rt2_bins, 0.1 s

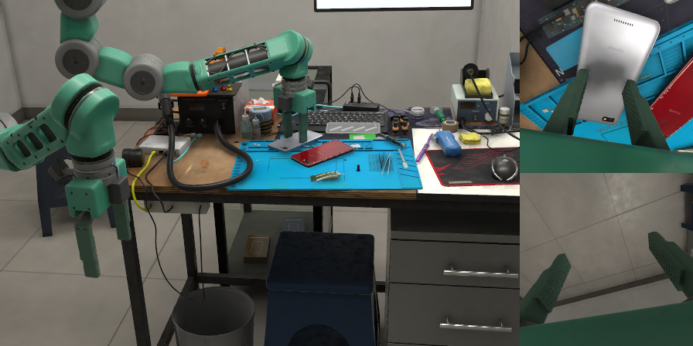R 349 -424 141, 0 0 -100, 0 100 0, 104. L 477 382 17, 0 0 -100, 85 -53 0, 44. Base. Camera 859 -1281 707, -25 87 -42, 96 26 -5

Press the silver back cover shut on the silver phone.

0 134 142 126 128 128 144 98 129 127 137 128 127 128 171 128 128 128
